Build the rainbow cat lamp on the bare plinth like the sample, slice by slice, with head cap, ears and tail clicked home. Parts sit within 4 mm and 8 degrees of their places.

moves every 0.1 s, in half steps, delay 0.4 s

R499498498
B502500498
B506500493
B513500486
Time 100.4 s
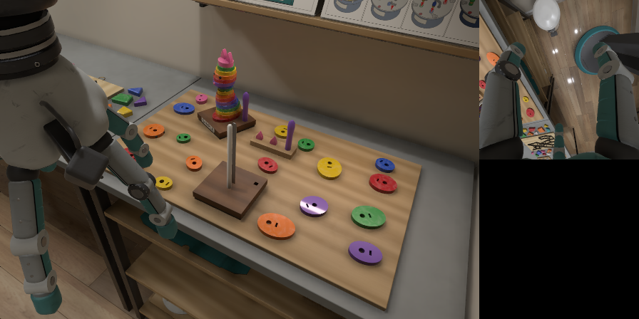C540 R462562303500600500402500522158t500410647i585472647m553573647r447573647l415472647e382451261

B520499479
B526498472
B532498466
B537498460
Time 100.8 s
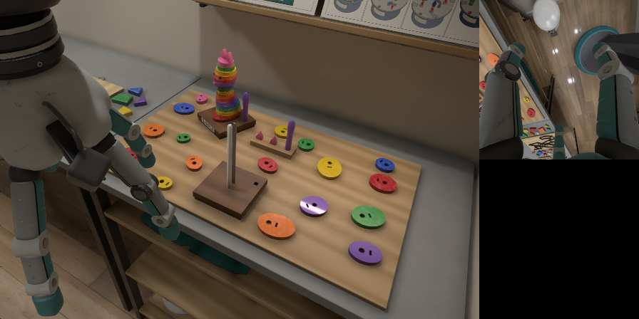C540 R463562303500600500403500523158t500410647i585472647m553573647r447573647l415472647e383451262

B541498455
B545497450
B548496446
B551496443
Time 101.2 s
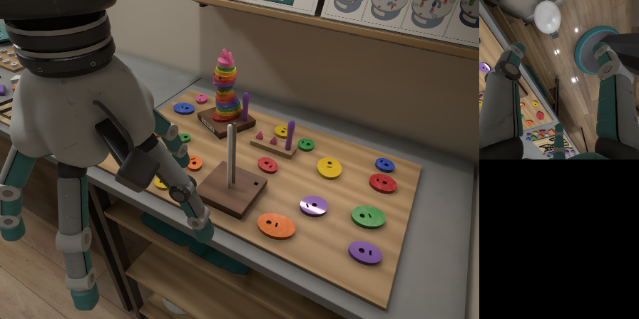C540 R472562305500600500405500532158t500410647i585472647m553573647r447573647l415472647e388451270

B553496442
R500500500 B555496441
B555495440
B555495440
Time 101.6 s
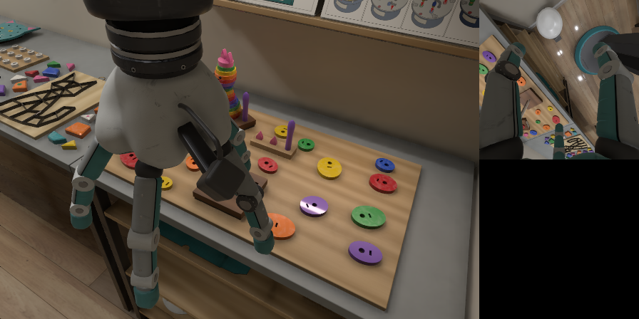C540 R488562305500600500411500546158t500410647i585472647m553573647r447573647l415472647e399451283

B553496441
B551496443
B548497446
B545497451
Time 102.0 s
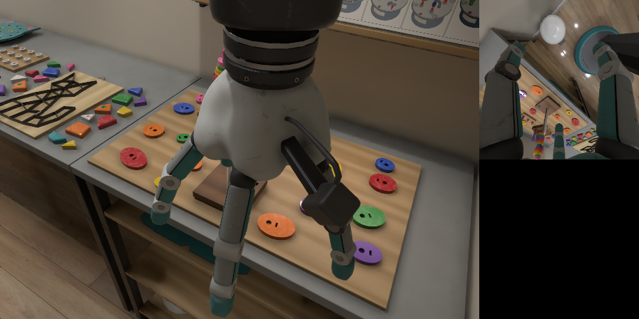C540 R507562302500600500421500561158t500410647i585472647m553573647r447573647l415472647e415451296

B541497455
B537498460
B531498466
B525499472
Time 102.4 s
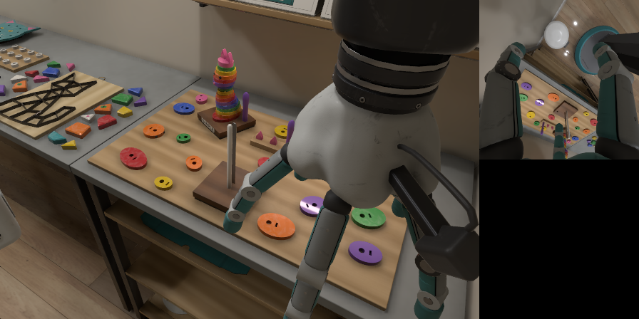C540 R523562296500600500433500574158t500410647i585472647m553573647r447573647l415472647e432451306

B519499478
B513500485
B507500493
hold
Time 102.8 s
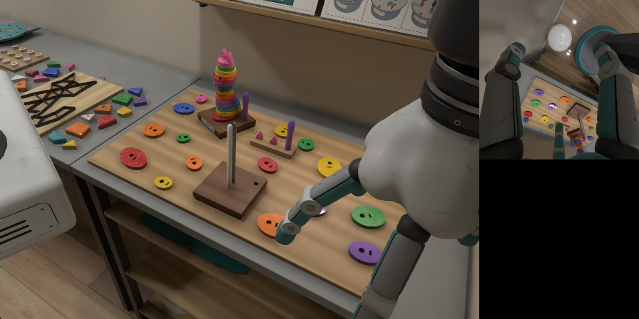C540 R534562290500600500441500581158t500410647i585472647m553573647r447573647l415472647e445451311

hold
hold
hold
hold
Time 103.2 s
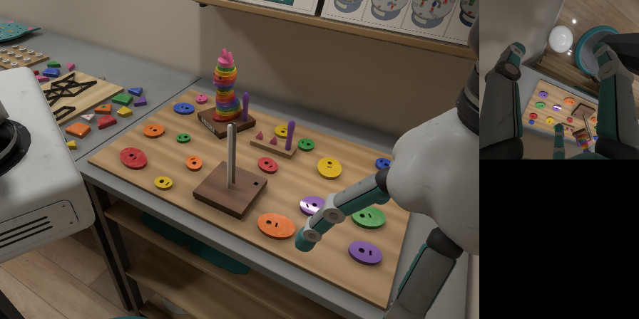C540 R537562288500600500445500583158t500410647i585472647m553573647r447573647l415472647e450451313

hold
R497496499
Re494510501
Re490518502
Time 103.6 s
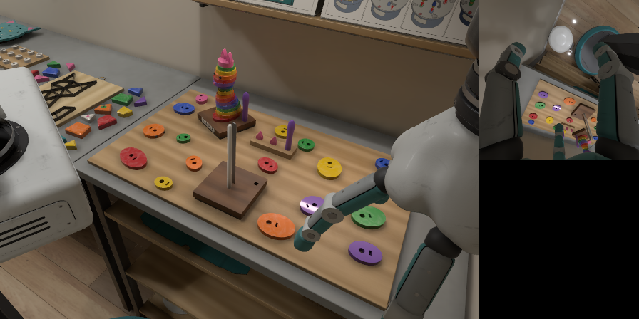C540 R537562288500600500444500583158t500410647i585472647m553573647r447573647l415472647e450451313

Re488522503
Re488524503
Re486528504
Re486532504
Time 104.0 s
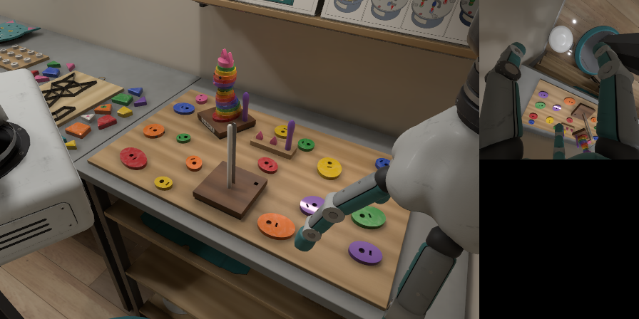C540 R537562288500600500444500583158t500410647i585472647m553573647r447573647l415472647e450452313

Re486534504
Re486536504
Re486538504
Re488538503
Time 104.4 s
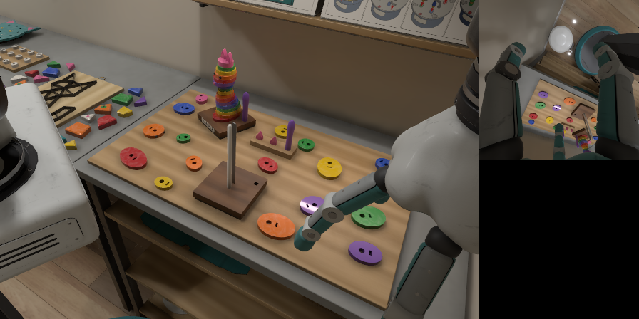C540 R537562288500600500444500583158t500410647i585472647m553573647r447573647l415472647e447457313

Re488538503
Re488538503
Re490538502
Re492538501
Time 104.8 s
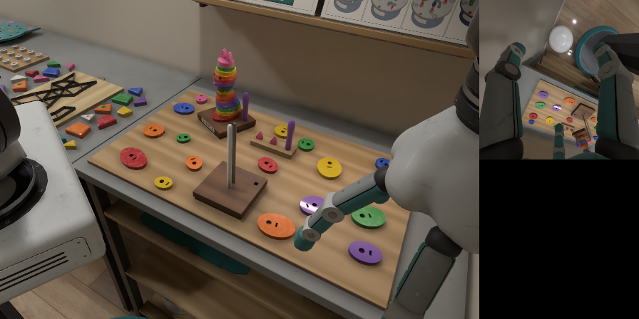C540 R537562288500600500444500583158t500410647i585472647m553573647r447573647l415472647e444465314

Re493536503
Re494532502
R498500501e496526502
Re498520501
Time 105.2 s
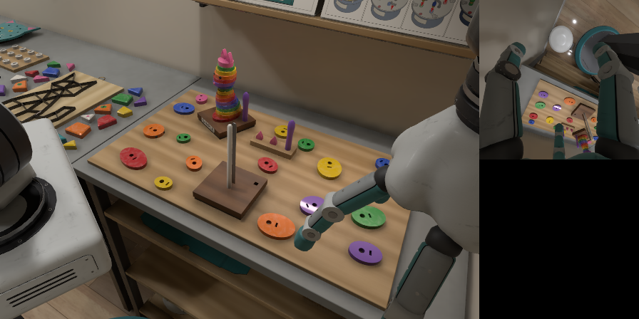C540 R537562288500600500444500583158t500410647i585472647m553573647r447573647l415472647e442473315

Re498516501
hold
hold
hold
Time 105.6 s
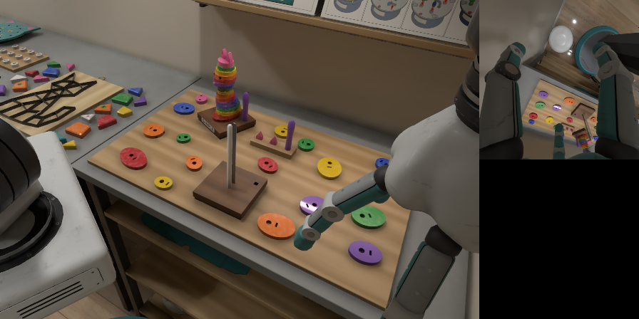C540 R537561288500600500444500583158t500410647i585472647m553573647r447573647l415472647e440480315

hold
hold
Ri504499498l496499498
Ri512496494l488496494
Ri513496493l487496493
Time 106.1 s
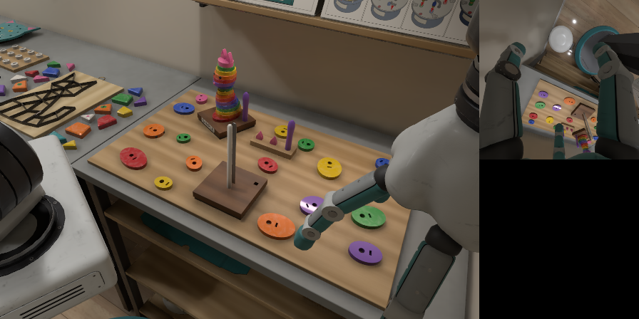C540 R537561288500600500444500583158t500410647i585472647m553573647r447573647l415472647e440482316

Ri517494490l483494490
Ri513496491l487496491
Ri512496491l488496491
Ri510497492l490497492
hold
